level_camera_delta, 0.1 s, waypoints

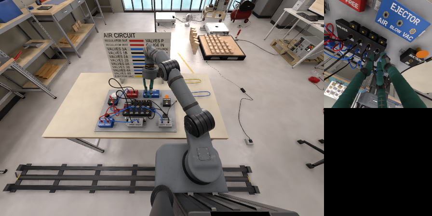R -99 644 531, -9 90 -42, 34 43 84, 25. Base. Head 0 57. Camera 760, 0 84 54, 100 0 0

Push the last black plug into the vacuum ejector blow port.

R500498500499499501500 B500500500
